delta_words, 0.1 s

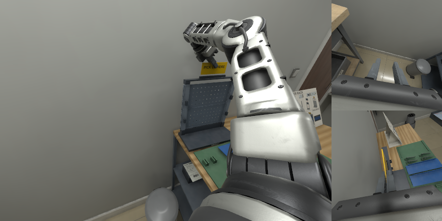R 265 64 642, 72 66 23, 30 1 -95, 2. L -525 395 -147, -29 67 69, 92 0 39, 35. Base. Head -48 28. Camera 520, 0 47 88, 100 0 0

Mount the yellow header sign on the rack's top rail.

R right 1 down 2 close 2 B500500500
